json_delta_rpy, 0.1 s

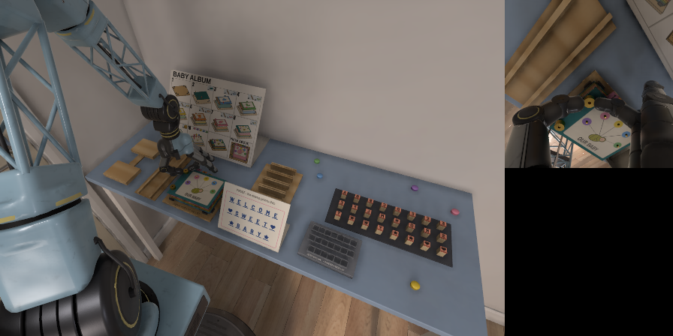R 563 198 847, 2 -3 -100, 62 -79 3, 14, tips 0 -19 157, 30 103 173, 0 18 160, -30 102 173. Base. Camera 51 -281 1540, 63 26 -73, 34 -94 -4

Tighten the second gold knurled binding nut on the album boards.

{"arm": {"position": {"x": 0.1, "y": -0.5, "z": 0.1}, "rotation": {"roll": 0.0, "pitch": 0.0, "yaw": 11.4}, "grip": 0.10, "middle": {"middle_x": 0.0, "middle_y": 1.5, "middle_z": 0.1}}}
